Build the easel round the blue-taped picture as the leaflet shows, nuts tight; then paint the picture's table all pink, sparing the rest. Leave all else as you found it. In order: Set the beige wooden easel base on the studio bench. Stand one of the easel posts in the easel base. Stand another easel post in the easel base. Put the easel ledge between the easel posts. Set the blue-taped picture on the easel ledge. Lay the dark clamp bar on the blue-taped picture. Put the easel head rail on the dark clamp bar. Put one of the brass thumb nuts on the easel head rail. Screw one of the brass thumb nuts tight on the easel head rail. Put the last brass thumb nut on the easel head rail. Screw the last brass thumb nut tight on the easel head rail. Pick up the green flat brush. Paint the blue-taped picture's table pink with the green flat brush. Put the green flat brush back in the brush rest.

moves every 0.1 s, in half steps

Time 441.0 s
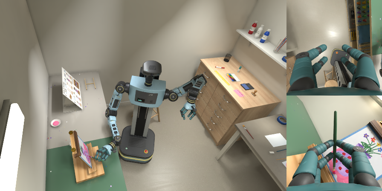C544 R452851424439493421461415537001t519493631i519510631m481509630r481492630e463855541 L618783486496595469401491485036t519526631i519474631m481474631r481526631e653753568

R494498513
R493498511
R493498511
R493500511t499524486i500460468
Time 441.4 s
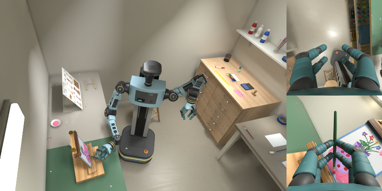C544 R451851426439493421462415537001t519493631i519510631m481509630r481492630e461855543 L618783486496595469401491485036t519526631i519474631m481474631r481526631e653753568

R495502510
R494502513
R493502517
R488500523
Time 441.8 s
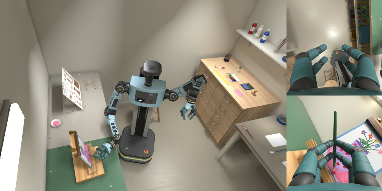C544 R450851428439493421462415537001t518493631i519510631m481509630r481492630e460855544 L618783486496595469401491485036t519526631i519474631m481474631r481526631e653753568

R485500532
R483500539
R481498544
R479498545
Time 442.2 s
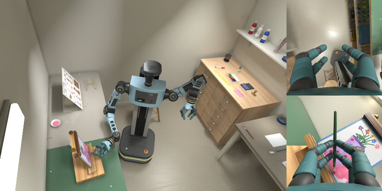C544 R448851434439493421461415537001t518493631i519510631m481509630r481492630e457856550 L618783486496595470401491485036t519526631i519474631m481474631r481526631e653753568

R479500545
R481500544
R485500537
R488500527
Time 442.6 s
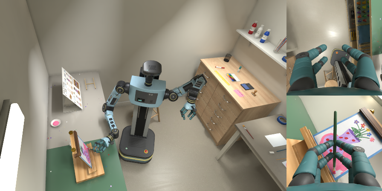C544 R445851441439493421461415537001t518493631i519510631m481509630r481492630e454856558 L618783486496595470401491485036t519526631i519474631m481474631r481526631e653753568

R492500515
R494498508
R497496503
R496492501
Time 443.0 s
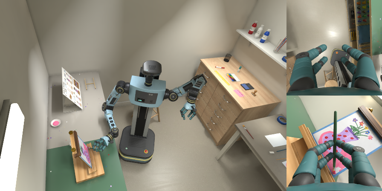C544 R444851443439493421462415537001t518493631i519510631m481509630r481492630e453856559 L618783486496595469401491485036t519526631i519474631m481474631r481526631e653753568

R496490501
R494488502
R496492501
hold
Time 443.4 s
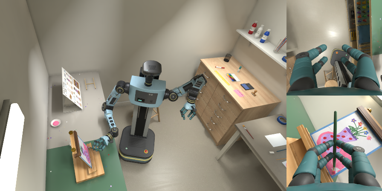C544 R444850443439493421462415537001t518493631i519510631m481509630r481492630e453856559 L618783486496595469401491485036t519526631i519474631m481474631r481526631e653753568

R498498501
hold
hold
R502498493
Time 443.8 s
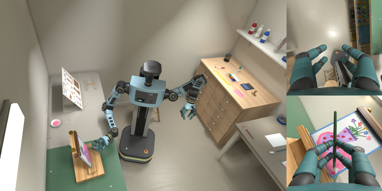C544 R444849443439493421462415537001t518493631i519510631m481509630r481492630e453856559 L618783486496595469401491485036t519526631i519474631m481474631r481526631e653753568

R507496483501498502500
R509496476
R509496476
R505496484
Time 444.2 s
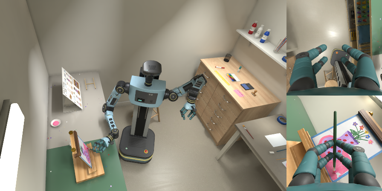C544 R445849439439493421462415537001t518493631i519510631m481509630r481492630e454856556 L618783486496595469401491485036t519526631i519474631m481474631r481526631e653753568

R504498494
R512496505e497498499
R523492512
R541484522
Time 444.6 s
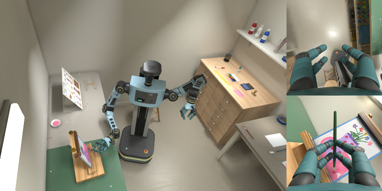C544 R448848439440493421462415536001t518493631i519510631m481509630r481492630e455856555 L617783486496595469401491485036t519526631i519474631m481474631r481526631e653753568

R547478533
R510470556498504494500
R456466577496508489500
R411470590491520473500e470494562
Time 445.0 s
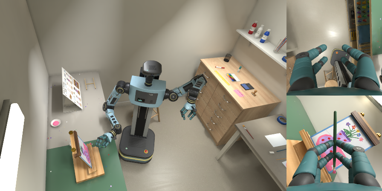C544 R448843450437495422459417538001t518493631i519510631m481509630r481492630e454857561 L618783486496595470401491485036t519526631i519474631m481474631r481526631e653753568

R392480590487532460500e488500552
R385490586482544451500e507506535
R384494584478550451500e520510523
R384498582476552451500e525510513
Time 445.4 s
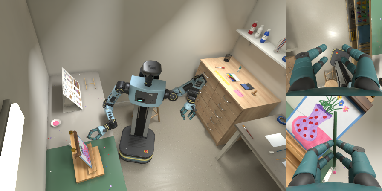C544 R428841465421508440449436558001t518493631i519510631m481509630r481492630e453857569 L617783486496595470401491485036t519526631i519474631m481474631r481526631e653753568

R384502582472554454500e527512504
R381504581471556457500e525510494
R379506581471556461500e522510484
R379508579472556465500e518506477
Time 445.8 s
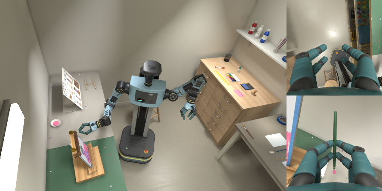C544 R406843479409522465459461582001t518493631i519510631m481509630r481492630e457859570 L617783486496595469401491485036t519526631i519474631m481474631r481526631e653753568

R378510578471556469500e511504469
R380512577472556473500e503498463
R378514578472556478500e496496461
R378516578473554481500e487490460
